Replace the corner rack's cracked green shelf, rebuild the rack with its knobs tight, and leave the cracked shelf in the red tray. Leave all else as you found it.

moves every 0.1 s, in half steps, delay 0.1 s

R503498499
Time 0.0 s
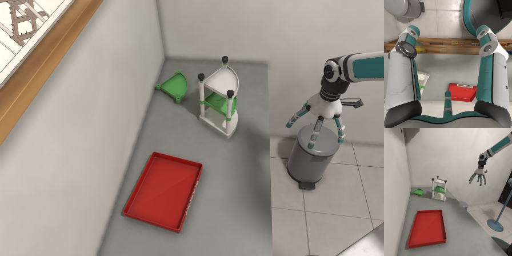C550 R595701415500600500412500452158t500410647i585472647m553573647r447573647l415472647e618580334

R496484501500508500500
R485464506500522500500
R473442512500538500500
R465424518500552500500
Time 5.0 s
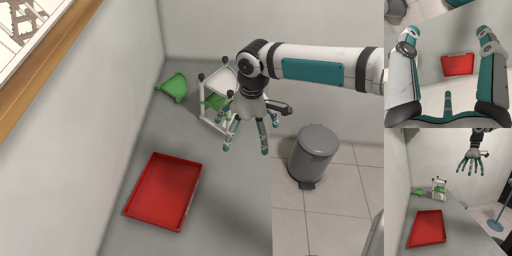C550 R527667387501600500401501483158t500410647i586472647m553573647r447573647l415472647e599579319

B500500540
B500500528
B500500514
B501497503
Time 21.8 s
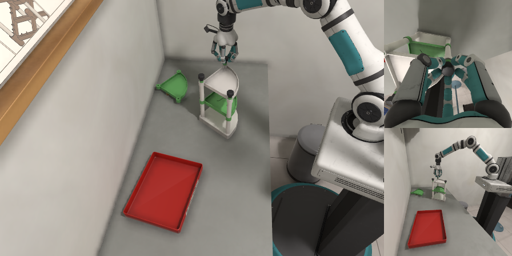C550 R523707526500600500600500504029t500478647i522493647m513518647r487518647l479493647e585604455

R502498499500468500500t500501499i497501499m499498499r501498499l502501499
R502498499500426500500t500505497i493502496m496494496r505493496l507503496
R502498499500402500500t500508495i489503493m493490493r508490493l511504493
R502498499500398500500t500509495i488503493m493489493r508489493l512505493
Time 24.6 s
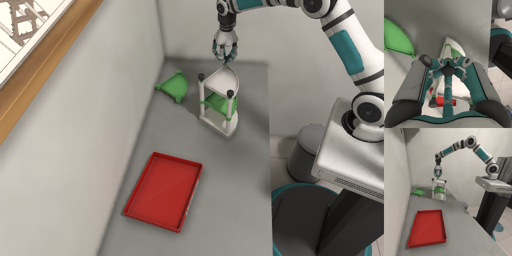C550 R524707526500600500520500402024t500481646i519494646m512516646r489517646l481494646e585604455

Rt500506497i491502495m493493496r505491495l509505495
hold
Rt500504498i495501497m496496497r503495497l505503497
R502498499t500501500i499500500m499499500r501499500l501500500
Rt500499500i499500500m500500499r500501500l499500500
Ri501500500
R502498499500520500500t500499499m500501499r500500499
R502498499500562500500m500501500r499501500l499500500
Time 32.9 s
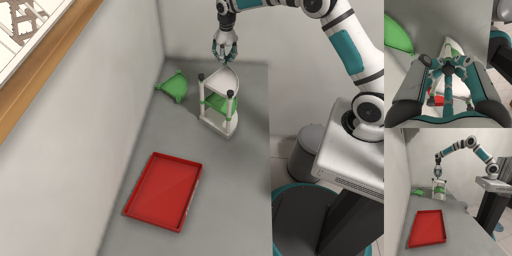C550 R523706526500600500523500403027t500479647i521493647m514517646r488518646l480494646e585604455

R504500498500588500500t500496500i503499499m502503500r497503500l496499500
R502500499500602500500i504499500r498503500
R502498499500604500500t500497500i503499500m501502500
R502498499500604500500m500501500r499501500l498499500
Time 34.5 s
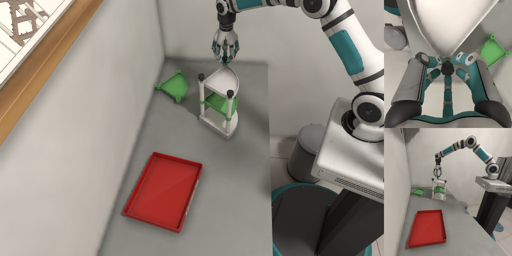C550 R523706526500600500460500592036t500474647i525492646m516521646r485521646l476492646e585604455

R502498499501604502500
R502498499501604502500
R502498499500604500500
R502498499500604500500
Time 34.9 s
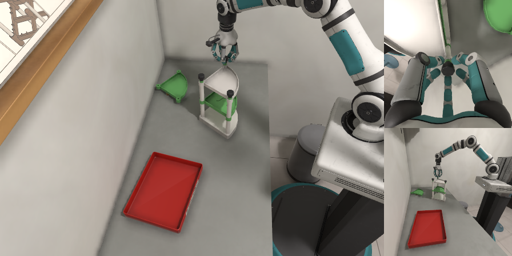C550 R523706526500600500536500593036t500474647i525492646m516521646r485521646l476492646e585604455

R502500499500604500500
R502498499500604500500
R502498499500602500500
R502498499500598500500
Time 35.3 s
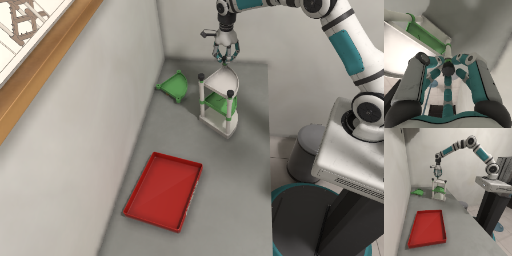C550 R523706526500600500591500541036t500474647i525492646m516521646r485521646l476492646e585604455

R502498499500564500500
R502498499500524500500
hold
hold
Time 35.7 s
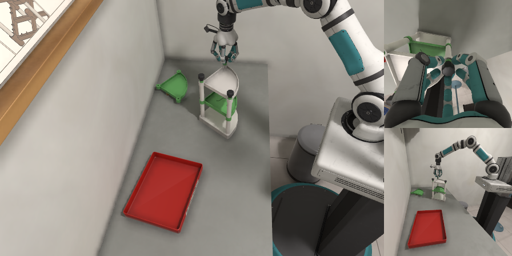C550 R523706526500600500600500504036t500474647i525492646m516521646r485521646l476492646e585604455

hold
hold
hold
R503500501
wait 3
Rt500503499i498501500m499498500r501498500l502501500
Rt500505499i496502500m497497500r502497500l504501500
Rt500505500r503497500
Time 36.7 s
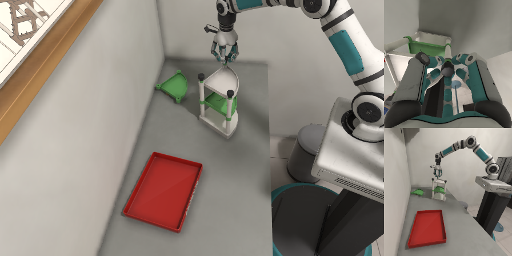C550 R523707526500600500600500504035t500475647i525492646m516521646r485521646l476492646e585604455

R502496499500492500500i496501500m497497500r503496500l504501500
R502496499500456500500t500504500i496501500m498496500r503496500l504501500
R502498499500418500500t500499500i496501500m498496500r500499500
R502498499500400500500t500502499i498501499m499498499r503498498l502501499
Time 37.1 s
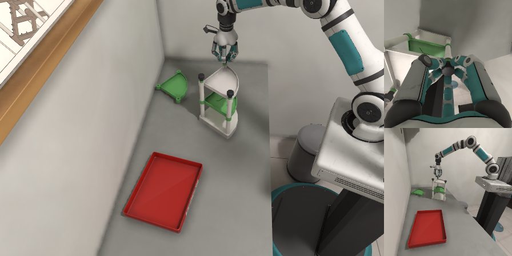C550 R523706526500600500598500518027t500479647i520493647m513518647r487517647l480493647e585604455

R502498499500396500500t500507497i492502496m495493496r507493495l508504496
R502498499500396500500t500511495i487504492m492489492r510488492l513506492
R502498499501396502500t500512494i485504491m491487491r511486491l515507491
R502496499501396502500
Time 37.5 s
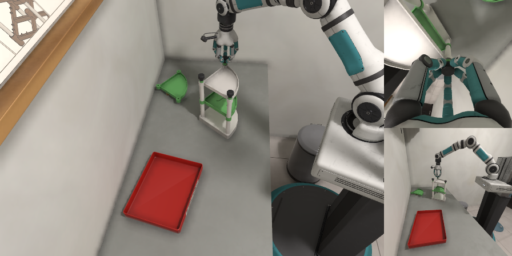C550 R523707526501600500559500581024t500480646i519494646m511517646r488516646l481493646e585604455

R502496499500396500500
R502496499500396500500
R502496499500396500500m492487492
R503496501500398500500
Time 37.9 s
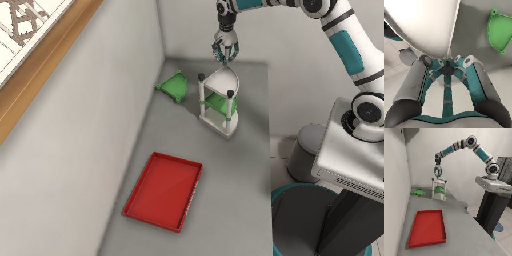C550 R523707526500600500485500599024t500481646i518494646m511516646r488516646l481493646e585604455

R502496499500396500500
R502494499500396500500
R502494499500396500500
R500494500500396500500i486503492l514508491
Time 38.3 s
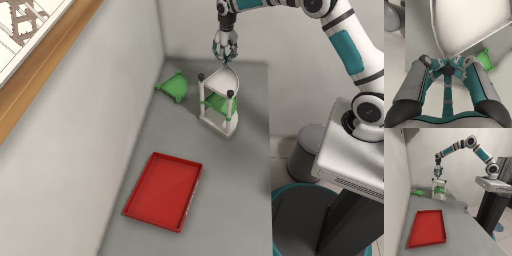C550 R524707526500600500426500567024t500481646i519494646m511516646r488516646l481493646e585604455

R502494499500396500500
R502494499500396500500
R500494500500396500500
R502494499500396500500
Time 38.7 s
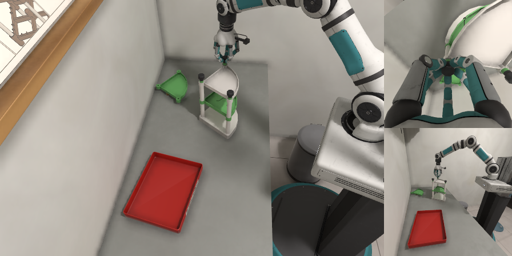C550 R524706526500600500400500496024t500481646i519494646m511516646r488516646l481493646e585604455

R502494499500396500500
R502494499500396500500
R502494499500396500500
R502494499500398500500
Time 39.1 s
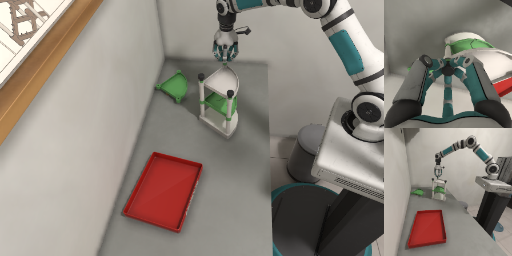C550 R523706526500600500439500421024t500481646i519494646m512516646r488516646l481493646e585604455

R502498499500398500500
R501500497500398500500
R501500497500426500500
R502498499500468500500
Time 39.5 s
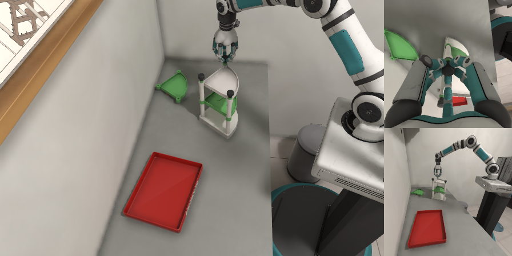C550 R523706527500600500502500400024t500481646i519494646m512516646r488516646l481493646e585604455

hold
Rt500509496i489502495m493491494r507490494l510506494
Rt500507496i490501496m494492495r506491495l509506495
R504496498
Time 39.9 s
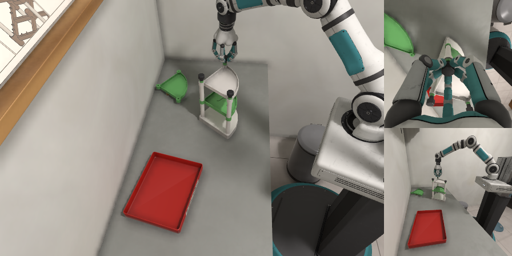C550 R523706526500600500525500403024t500481646i519494646m512516646r488516646l481494646e585604455

R504490498i490502495
R502490499t500508496
hold
hold
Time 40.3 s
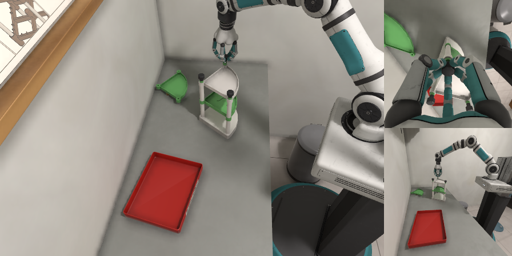C550 R524705526500600500525500403024t500480646i519493646m512516646r488516646l481494646e585604455

R502488499
R502476499
R502470499
R502470495500502500500
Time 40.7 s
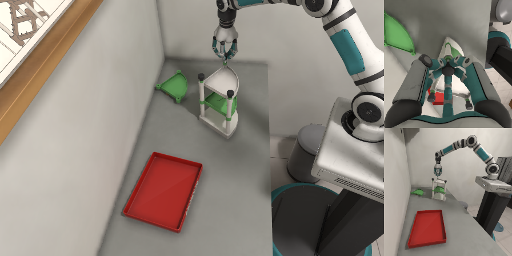C550 R523702526500600500525500403024t500480646i519494646m512516646r488517646l481494646e585603454

R500466475500512500500
R500466448500524500500
R497474413500532500500
R496484385500538500500i489503494m492491494r506489494l510505494
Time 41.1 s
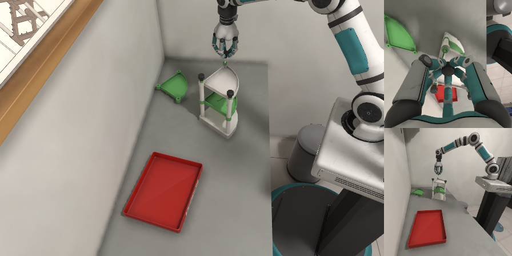C550 R523695519500600500513500401024t500480646i519494646m512516646r488517646l481494646e587598450

R495490374500540500500t500509495i488503493m491490493r507488493l512506493
R495494374498540501500t500511495i486504493m490489492r508487492l513506493
R495496374498540501500i486504493m491488492r509486492l514507492
R496496373498540501500
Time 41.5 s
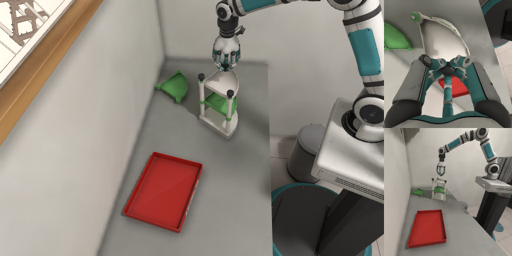C550 R521694492500600501483500401024t500481646i518494646m511517646r488516646l481493646e592588435

R496498373497540499500
R495502374497540499500
R494512377500542500500
R496526380500542500500
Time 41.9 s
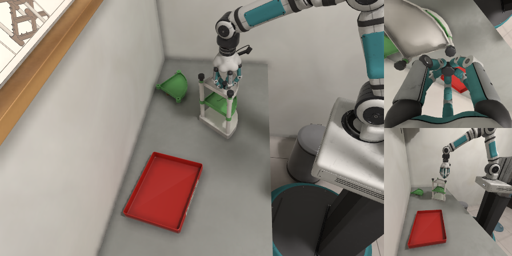C550 R519694464500600501454500411024t500481646i518494646m511517646r488516646l481493646e596582423

R496550389498542501500
R497570400498542501500
R498588415497540499500
R500598428498540501500
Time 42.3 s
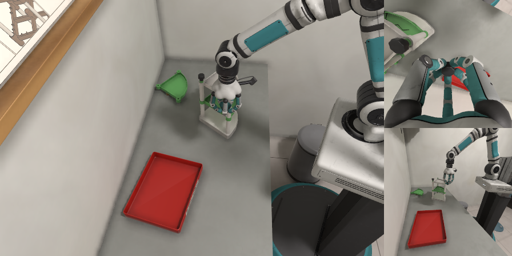C550 R518707441500600501429501430024t500481646i518494646m511517646r488516646l481493646e595581416

R500610448498540501500
R501616463498540501500
R502622474498540501500
R502622478499540503500
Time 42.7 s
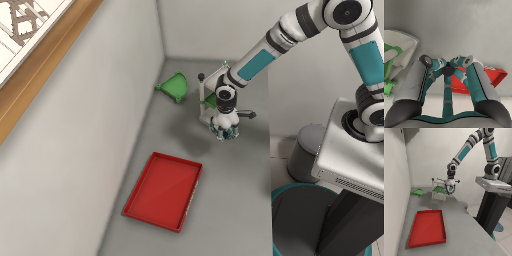C550 R517731430501600500411501454024t500481646i518494646m511517646r488516646l481493646e581588415

R501622481499540503500
R501620481501538502500
R501608486501534502500
R502590490499530503500i486502493r510486491l514508492
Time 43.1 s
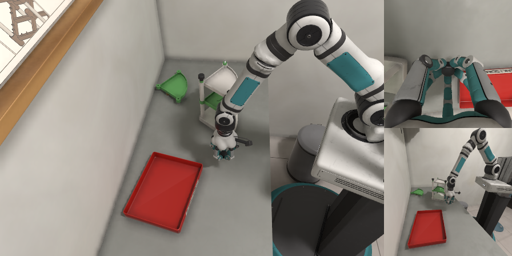C550 R517758425501600500402501481024t500481646i518494646m511517646r488516646l481493646e564603417

R502568495498524501500
R502550499500516500500
R500534500501508502500
R503522501t500507496i491501495m494492495r506490494l509506495
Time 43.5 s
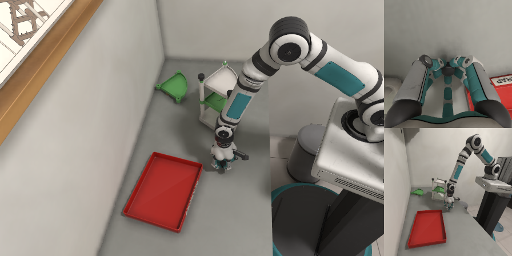C550 R517772424501600500400501497024t500481646i518494646m511517646r488516646l481494646e555614417

R503510501
hold
Rt500509496i489502495m493490494r507489494l511506494
Rt500510495i487503494m492489493r508487492l512507493
R503498501t500511495i486503493m491488492r509486492l514507492
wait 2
Rt500511494r509486491
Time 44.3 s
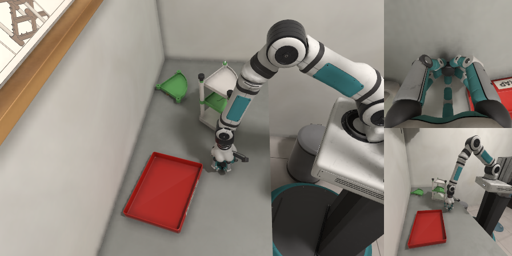C550 R517774424500600500400500497024t500481646i518494646m512516646r488516646l481494646e554617418

Rt500509495i488503494m492490493r508488493l512506493
Rt500504498i495501497m497496497r503495497l505503497
R503500501t500499500i500499500m501500500r500500501l499500500
Rr500501500
Rt500499500i501500500m500501500r499500500
Rt500499500i501500500m500501500r499500499l499500500
Rt500498500i502499500m501502500r499501500l498499500
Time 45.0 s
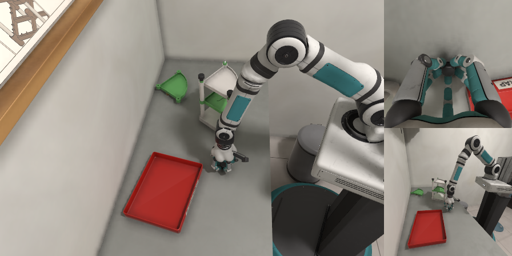C550 R517774424500600500400500497028t500479646i520493646m513518646r487518647l480493646e554617418

Rt500493500i506498500m504505500r496505500l494498500
Rt500494500
R503478501
R503454501r499501500
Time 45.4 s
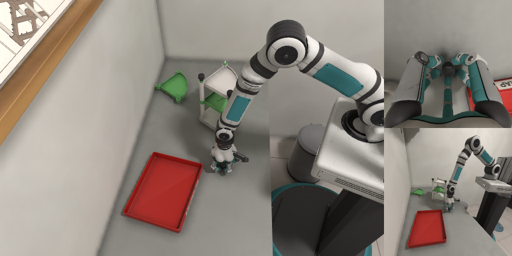C550 R517774424500600500400500497039t500473646i525492646m516522646r484522647l475491646e553617418

R501436502500518500500
R500430504500540500500
R498414510500564500500
R499394514500582500500
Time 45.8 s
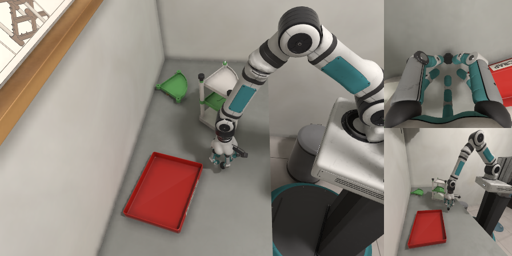C550 R517760425500600500402500517040t500472646i526491646m517523646r483522647l474491646e560608417

R496382518500590500500
R495380521500592500500
R494380523499594498500
R494382528499594498500
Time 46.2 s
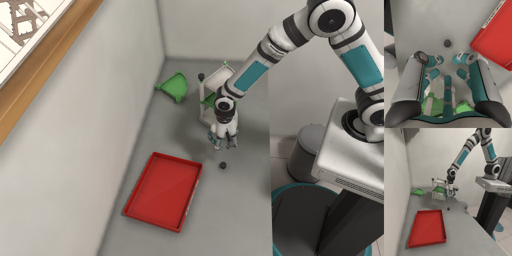C550 R515735429500600500434500575040t500472646i526491646m517523646r483522647l474491646e574593416

R491386539500594500500
R486394550500594500500
R480406569500592500500
R475422586500592500500
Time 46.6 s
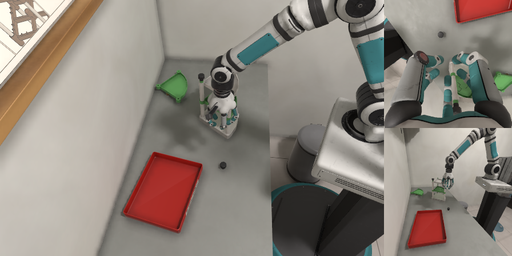C550 R513711438500600500499500600040t500472646i526491646m517523646r483522647l474491646e587584416

R473440598500594500500
R470458606500594500500
R468470612500594500500
R468474614502592499500
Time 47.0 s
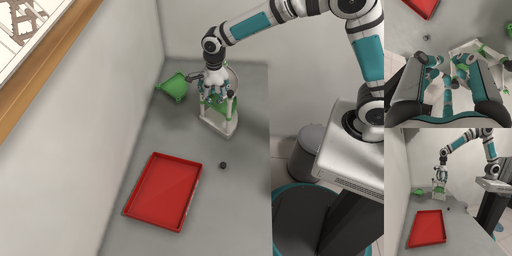C550 R506700460500600499564501577040t500472646i526491646m517523646r483522647l474491646e587586422

R469476613502590499500
R469476609501590502500
R474478597501580502500
R478482582503568501500
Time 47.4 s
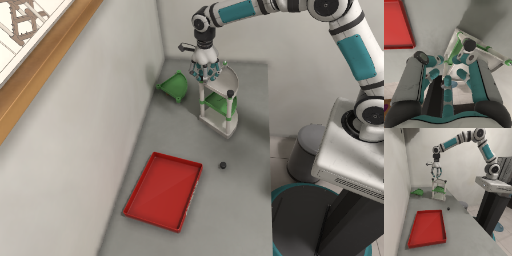C550 R500695481500600499596500527040t500472646i526491646m517523646r483522647l474491646e581593433

R483486563502552499500
R489490544500536500500
R494494523501520502500
hold
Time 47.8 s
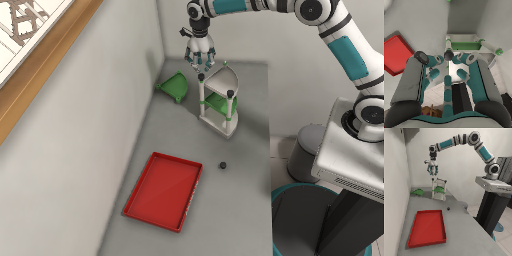C550 R496693496500600499599500485040t500472646i526491646m517523646r483522647l474491646e576600440

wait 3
R503498501
hold
hold
R503518501
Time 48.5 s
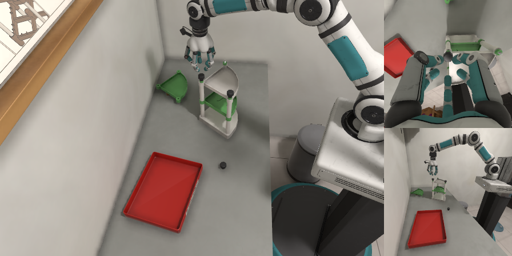C550 R495692497500600500599500484040t500472646i526491646m517523646r483522647l474491646e576601441

R501540502
R501552502
R503552501
R503542501
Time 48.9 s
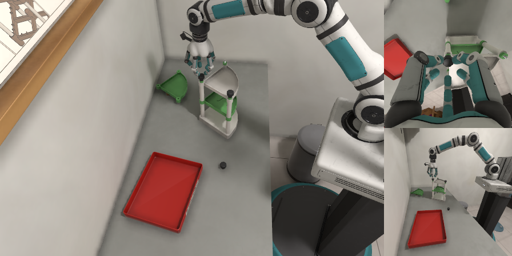C550 R495700497500600500599500484040t500472646i526491646m517523646r483522647l474491646e574603442

R502530499
R502514499
hold
hold
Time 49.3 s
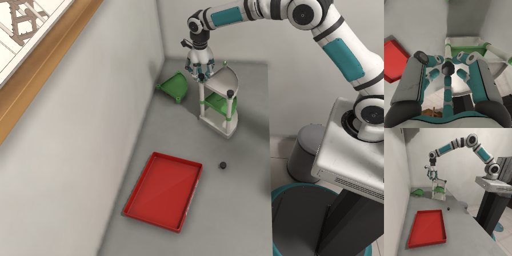C550 R495707497500600500599500484040t500472646i526491646m517523646r483522647l474491646e573605443

Rt500501500r501499500l501501500
Rt500505500i496501500m498497500r503496500l504502500
Rt500508500i493502500m496494500r505493500l507503500
Rt500505500i491503500m494492500r503496500
Rt500505500i496502500m498497500r504496499
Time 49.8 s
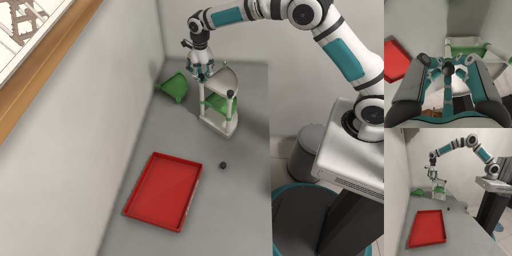C550 R495707497500600500599500484030t500478646i522493646m514520646r486518647l478493646e573605443

Rt500504500i496502500m497496500r501499499l504501500
Rt500503499i496502498m497496498r504495498l504501498
Rt500507495i488504493m492490493r508489493l512503493
Rt500509494i486504491m491488491r510486491l514504492
Rm492489492r509488492l513504493
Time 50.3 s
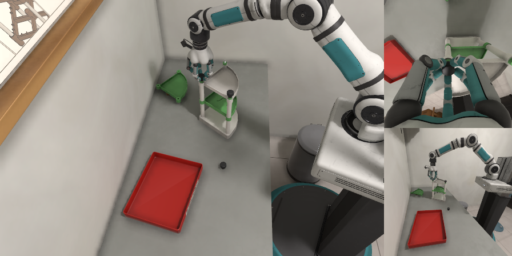C550 R495707497500600500599500484025t500480646i519494646m512517646r488517647l481494646e573605443

Ri487504493m492489493
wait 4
R503496501
hold
hold
R503496501500456500500
R503496501500414500500
R502496499500398500500i487504493r510489492l513506493
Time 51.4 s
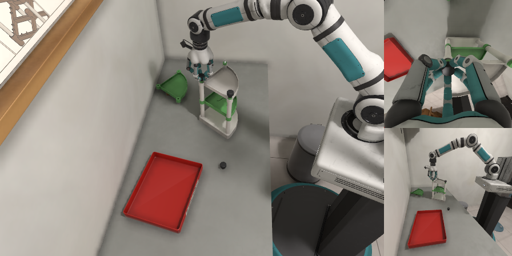C550 R495707497500600500599500488024t500481646i518494646m512516646r488516646l481494646e573605443

R502496499500396500500t500511495i485505492m492487492r511487491l515507492
R503496501500396500500t500512494i482505490m490485490r513485489l517507490
R503496501500396500500t500513493i482506489m490484489r513484488l518507489
R503496501500396500500
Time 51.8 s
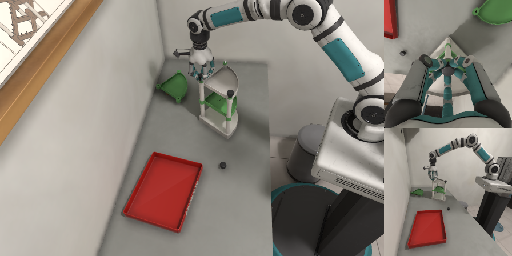C550 R495707497500600500574500567023t500481646i518494646m512516646r488516646l482494646e573605443

R503496501500396500500
R503496501500396500500
R503496501500396500500
R503496501498396501500
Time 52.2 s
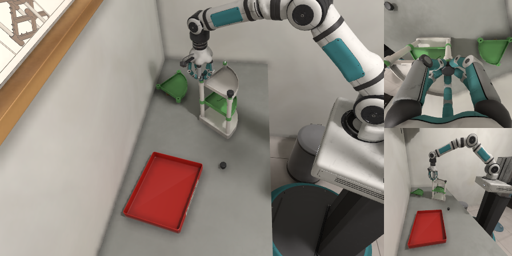C550 R495707497501600500506500600023t500481646i518494646m512516645r488516646l482494646e573605443

R503496501498396501500
R503496501500396500500
R503496501501396502500
R501496502500396500500
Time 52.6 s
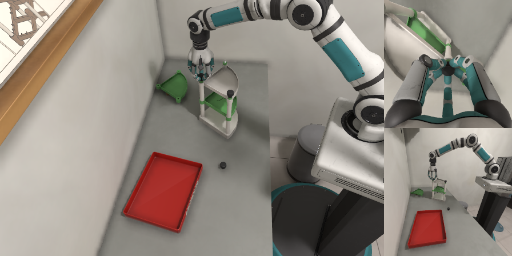C550 R496707497500600500434501575023t500481646i518494646m512516645r488516646l482494646e573605443

R500496500500396500500
R500496500500396500500
R502496499500396500500
R502496499500396500500
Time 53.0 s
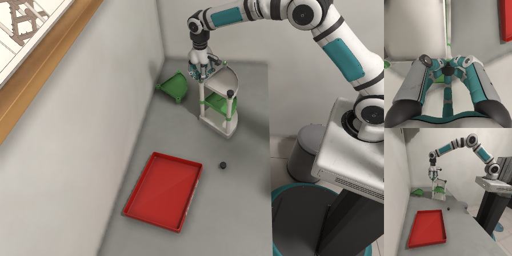C550 R496707497501600500400501507023t500481646i518494646m512516645r488516646l482494646e573605443

R502496499500396500500
R502496499500396500500
R502496499498396501500
R502496499498396501500
